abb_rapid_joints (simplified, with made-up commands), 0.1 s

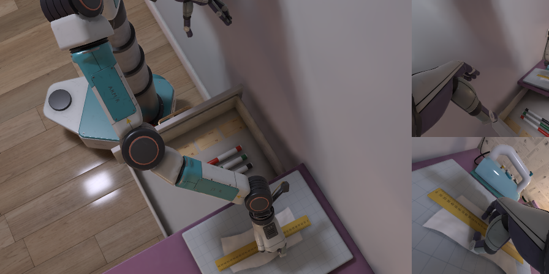R joints 35 47 -45 51 25 -51 72, 533 -564 757, -3 0 -100, 54 -84 -1, 16, tips 17 22 105, 17 72 106, 7 33 77, -8 29 70, -18 31 62. L joints 2 30 -67 144 140 75 -90, 296 -33 976, 39 -51 -77, -92 -22 -32, 93, tips 15 10 122, 21 -103 119, 4 -105 123, -13 -106 119, -28 -102 98. Torso joints 486. Camera 371 -744 2108, -4 32 -95, 99 11 0
T_ROB_R: MoveAbsJ [35.2,46.7,-44.7,51.0,24.8,-50.7,71.7], v10, fine, tool0;
T_ROB_R: g_MoveTo 15.6;
T_ROB_R: Set_thumb [17.2,22.3,104.5];
T_ROB_R: Set_index [16.9,72.4,105.6];
T_ROB_R: Set_middle [6.9,33.3,77.3];
T_ROB_R: Set_ring [-8.1,29.5,69.7];
T_ROB_R: Set_little [-17.6,31.0,61.6];
T_ROB_L: MoveAbsJ [1.7,29.7,-66.8,143.8,140.2,75.0,-90.1], v10, fine, tool0;
T_ROB_L: g_MoveTo 93.1;
T_ROB_L: Set_thumb [15.0,9.7,122.0];
T_ROB_L: Set_index [21.3,-103.4,119.1];
T_ROB_L: Set_middle [3.9,-104.9,122.9];
T_ROB_L: Set_ring [-12.6,-105.6,119.4];
T_ROB_L: Set_little [-28.4,-101.5,98.4];
Set_torso [485.6];

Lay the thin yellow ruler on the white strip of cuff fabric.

T_ROB_R: g_MoveTo 17.8;
T_ROB_R: Set_thumb [17.1,21.5,104.5];
T_ROB_R: Set_index [16.5,73.0,105.5];
T_ROB_R: Set_middle [5.9,35.8,85.6];
T_ROB_R: Set_ring [-8.0,29.5,75.1];
T_ROB_R: Set_little [-17.6,31.5,66.4];
